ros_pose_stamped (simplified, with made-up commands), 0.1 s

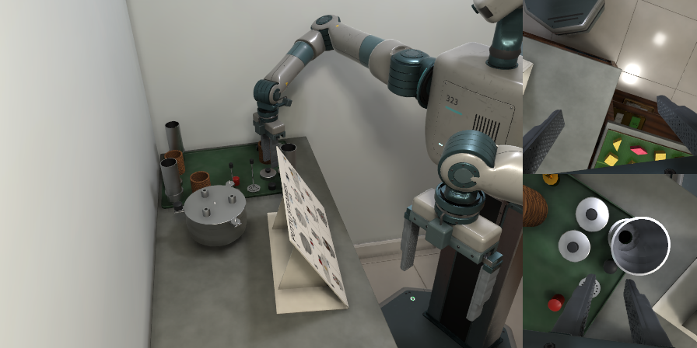R 312 -588 124, 0 0 -100, 6 100 0, 40. L 548 251 398, 0 0 -100, 0 100 0, 128. Base. Camera 1094 558 1050, -44 -69 -58, -82 57 -5
right_pose: {position: {x: 0.3119, y: -0.5879, z: 0.1240}, orientation: {x: 0.031, y: 1.000, z: 0.002, w: 0.002}}
right_gripper: {position: 0.0396}
left_pose: {position: {x: 0.5476, y: 0.2507, z: 0.3983}, orientation: {x: 0.000, y: -1.000, z: 0.000, w: 0.001}}
left_gripper: {position: 0.1280}
base: {forward: 0.0000, left: 0.0000, turn_left: 0.000}

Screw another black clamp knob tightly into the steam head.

right_pose: {position: {x: 0.3117, y: -0.5872, z: 0.0627}, orientation: {x: 0.031, y: 1.000, z: 0.002, w: 0.002}}
left_pose: {position: {x: 0.5477, y: 0.2505, z: 0.3983}, orientation: {x: 0.000, y: -1.000, z: 0.000, w: 0.001}}
